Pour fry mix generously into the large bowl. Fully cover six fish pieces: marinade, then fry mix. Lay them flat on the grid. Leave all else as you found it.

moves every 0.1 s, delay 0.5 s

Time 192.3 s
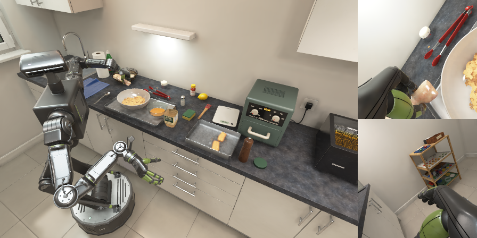C539 R480699393589542514516500401096t515488623i521606624m504606626r487607621l473601604e383694357 L396694606485598515428500431007t515468625i515435626m507457572r490459564l479460558e310651604

B537444501
B536447501
B534449501
B531453500
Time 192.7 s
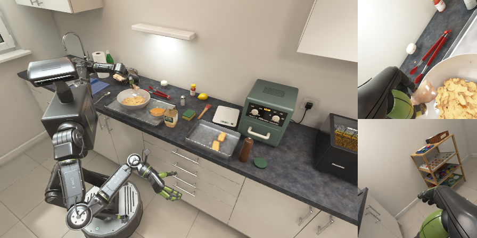C539 R501699372589542514516500401096t515488623i521606624m504606626r487607621l473601604e404694337 L417694585485598515428500431007t515468625i515435626m507457572r490459564l479460558e330651583

B527458500
B524463500
B521469501
B517475501
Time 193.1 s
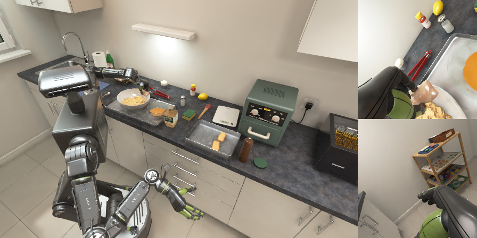C539 R523699352589543515516500401096t515488623i521606624m504606626r487607621l473601604e425694316 L439693564485598515428500430007t515468625i515435626m507457572r490459564l479460558e351651563

B512482500
B507489500
hold
hold
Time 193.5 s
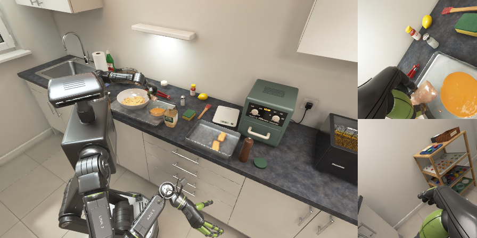C539 R538699337589543515516500401096t515488623i521606624m504606626r487607621l473601604e442694300 L454693549485598515428500430007t515468625i515435626m507457572r490459564l479460558e367651546

hold
hold
hold
hold
